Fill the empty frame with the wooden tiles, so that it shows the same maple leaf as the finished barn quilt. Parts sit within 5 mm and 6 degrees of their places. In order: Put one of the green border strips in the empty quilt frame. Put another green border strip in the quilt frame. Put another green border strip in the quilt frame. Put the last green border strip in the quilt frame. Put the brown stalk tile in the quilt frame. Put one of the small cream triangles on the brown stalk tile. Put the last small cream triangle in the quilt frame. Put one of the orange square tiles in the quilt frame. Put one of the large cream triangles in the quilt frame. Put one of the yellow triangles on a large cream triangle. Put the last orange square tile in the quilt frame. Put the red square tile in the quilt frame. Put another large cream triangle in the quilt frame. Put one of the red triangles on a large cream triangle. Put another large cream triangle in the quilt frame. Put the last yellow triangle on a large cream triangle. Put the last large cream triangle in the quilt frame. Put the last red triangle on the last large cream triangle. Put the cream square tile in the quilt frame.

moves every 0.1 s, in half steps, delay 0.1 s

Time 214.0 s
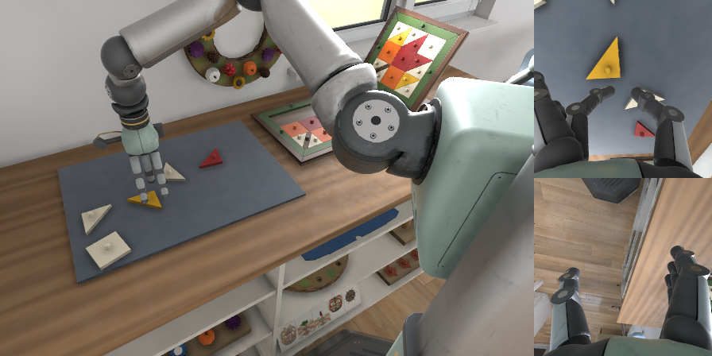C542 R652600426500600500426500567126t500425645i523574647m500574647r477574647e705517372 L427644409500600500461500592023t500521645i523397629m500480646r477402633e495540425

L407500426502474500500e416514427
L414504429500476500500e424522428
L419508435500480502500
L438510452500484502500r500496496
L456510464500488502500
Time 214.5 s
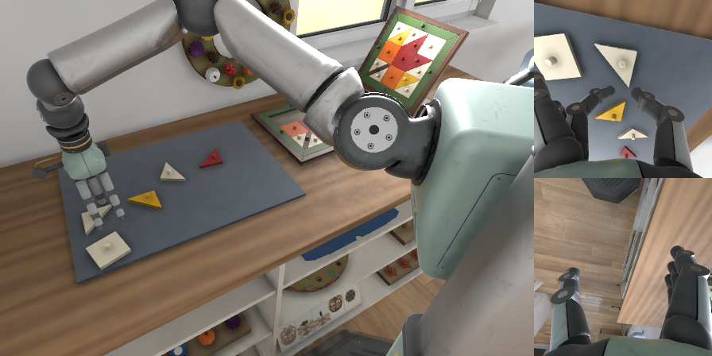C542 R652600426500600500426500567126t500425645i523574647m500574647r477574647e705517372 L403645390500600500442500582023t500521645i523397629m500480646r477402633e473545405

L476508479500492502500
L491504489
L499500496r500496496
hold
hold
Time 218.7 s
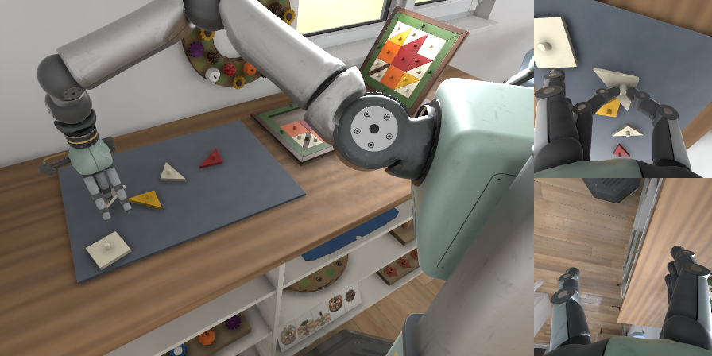C542 R652600426500600500426500567126t500425645i523574647m500574647r477574647e705517372 L409644397499600500438500579007t500514645i523416643m500489646r477413641e476543408

L593498590i500502501
L595498591
L595496591
L595496591
L595496591500498500500e583478533
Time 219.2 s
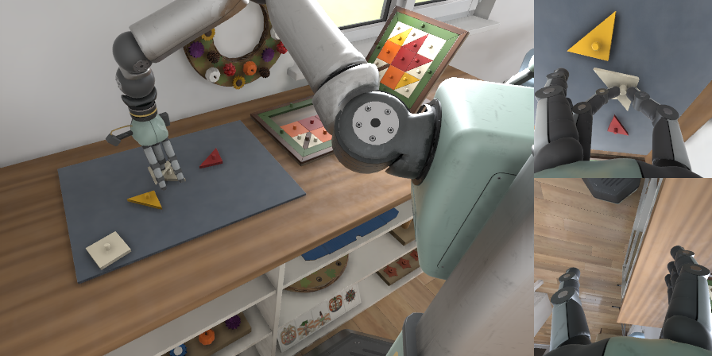C542 R652600426500600500426500567126t500425645i523574647m500574647r477574647e705517372 L431644420500600500438500578007t500514645i523419644m500489646r477413641e498536425

L595496591
L595496593
L593498590500500498500
L595498591
L593496590
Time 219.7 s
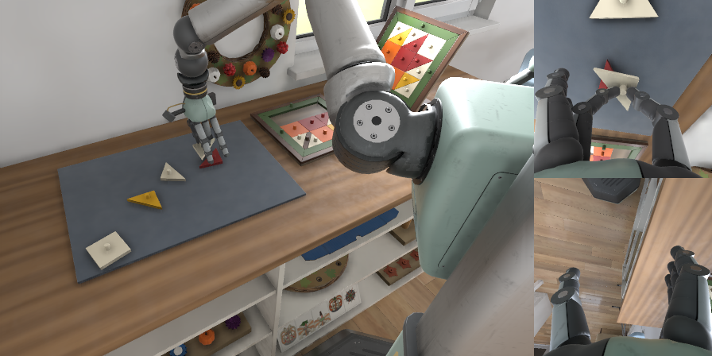C542 R652601426500600500426500567126t500425645i523574647m500574647r477574647e705517372 L459644448500600500437500578007t500514645i523419644m500489646r477413641e520532432

L592496588
L593496590500498500500
L595496591e544500504
L593496590
L591496590
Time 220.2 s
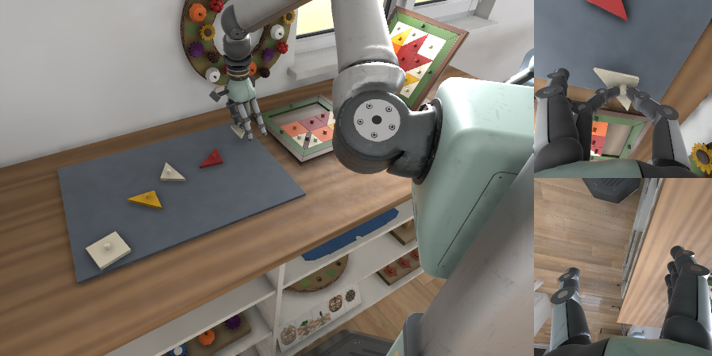C542 R652601426500600500426500567126t500425645i523574647m500574647r477574647e705517372 L484644474500600500436500577007t500514645i523419644m500489646r477413641e536532435

L592500588
L586502583500498498500e530532518
L577504574e533548524
L561508558e528548522
L542508538e516538516
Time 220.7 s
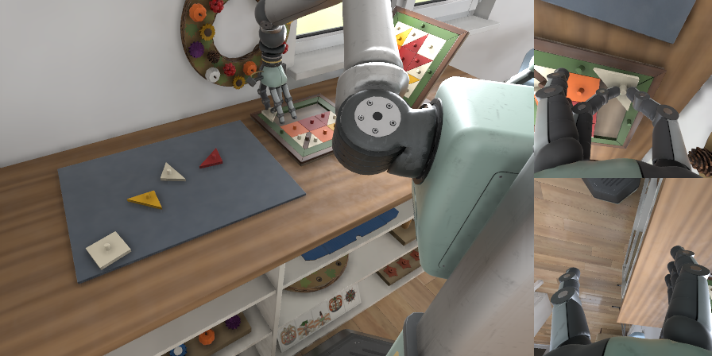C542 R652601426500600500426500567126t500425645i523574647m500574647r477574647e705517372 L506645497500600500436500576007t500514645i523419644m500489646r477413641e545538439

L524506519
L511502507
hold
L500500500
hold
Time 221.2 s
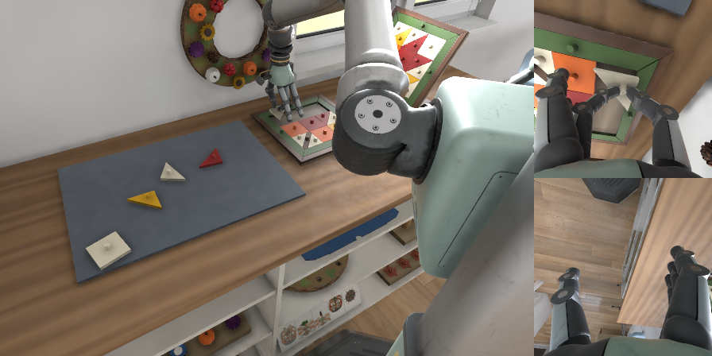C542 R652600426500600500426500567126t500425645i523574647m500574647r477574647e705517372 L511647501500600500436500576007t500514645i523419644m500489646r477413641e548543441

L500498498
hold
hold
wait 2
L501508496
L503518494
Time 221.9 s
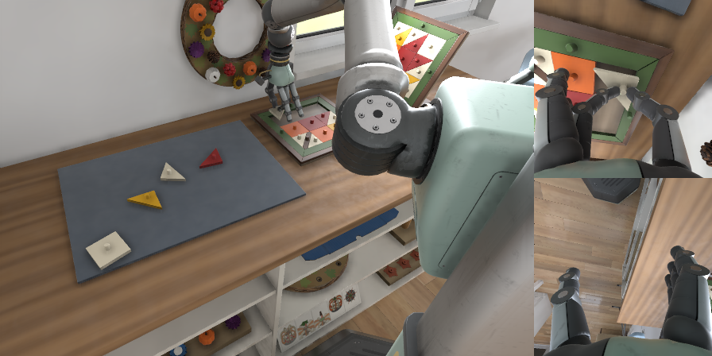C542 R652600426500600500426500567126t500425645i523574647m500574647r477574647e705517372 L511647502500600500436500577007t500514645i523419644m500489646r477413641e547543441

L503520494
L501518496
L501514496
L501510496t500494498i500501500m500509497e503518506
L499506496t500498499i500501500m500503499r500499500
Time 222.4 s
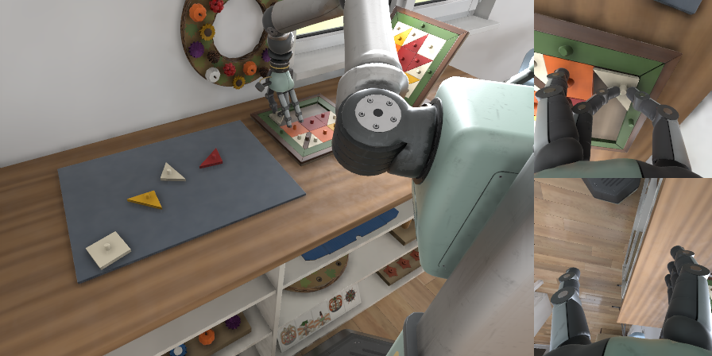C542 R652601426500600500426500567126t500425645i523574647m500574647r477574647e705517372 L511652501500600500436500577007t500514645i523419644m500489646r477413641e548546442

L499504496t500501500i500499500m500499500
L498502498i500499500
L498502498t500501500m500499500
L500500498t500501500r500501501
Lt500503500m500497500r500502502
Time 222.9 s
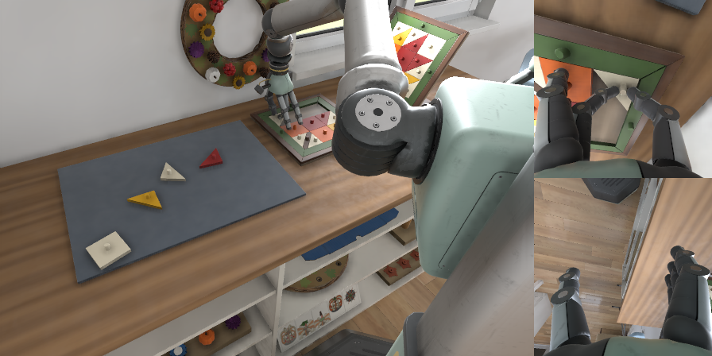C542 R652600426500600500426500567126t500425645i523574647m500574647r477574647e705517372 L510654501500600500436500577010t500515645i523419644m500487647r477413641e548548443

L500494498t500507500i500493496m500494500r500495497
L500492498t500508500i500486491r500491494
Lt500505500i500485490r500489492
Lt500501500i500486490
Li500490492r500496497
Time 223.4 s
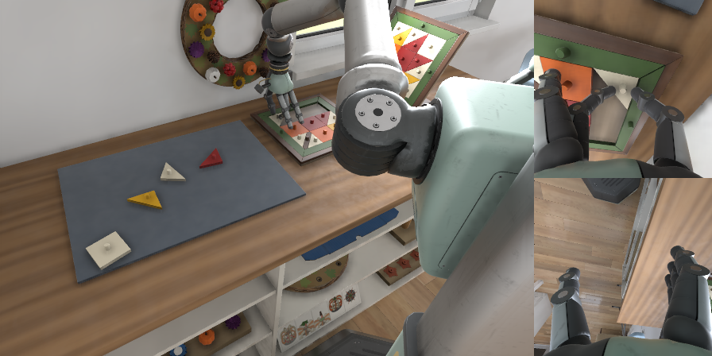C542 R652600426500600500426500567126t500425645i523574647m500574647r477574647e705517372 L510653501500600500436500577022t500521645i523408638m500481647r477407637e548548443

Lr500496497
L501496496i500496497r500496497
L501488496r500496496
L501476496r500496496
L495464491500498500500
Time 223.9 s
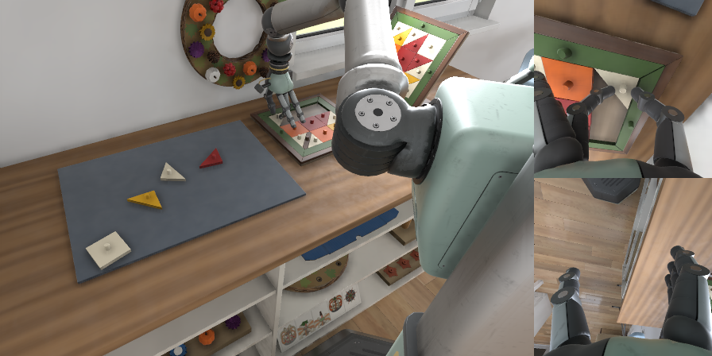C542 R652601426500600500426500567126t500425645i523574647m500574647r477574647e705517372 L510652501500600500436500577022t500521645i523397629m500481647r477402633e549547442

L486458480500496500500i500498498r500493494
L465466455500494500500i500498498
L444478432500490500500
L426490414500488500500r500498498
L419496405500486500500
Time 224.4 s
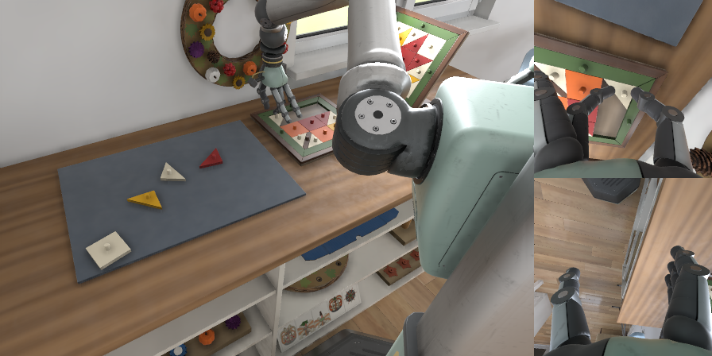C542 R652601426500600500426500567126t500425645i523574647m500574647r477574647e705517372 L503644492500600500432500573022t500521645i523399631m500481647r477397629e549540440

L416500401500486500500
L416498401500486500500
L418498403500484502500
L416498401498484502500e452494498
L416498403498486500500e442494497
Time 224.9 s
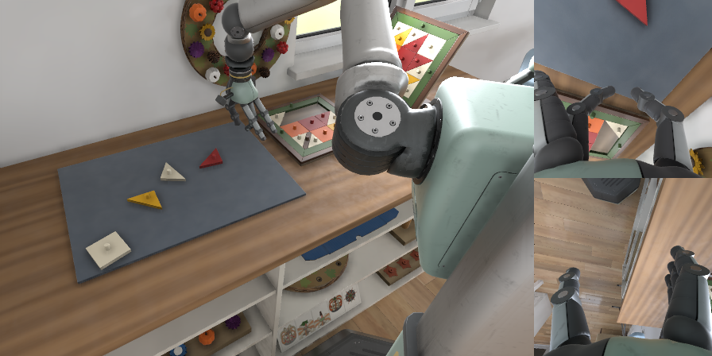C542 R652600426500600500426500567126t500425645i523574647m500574647r477574647e705517372 L481644466500600501423499563022t500521645i523399631m500481647r477397629e542537438

L418500403500486500500e438498496
L418500401500486500500e434502494
L416498401500484502500e429504489
L416498401500484502500
L418498401500486500500
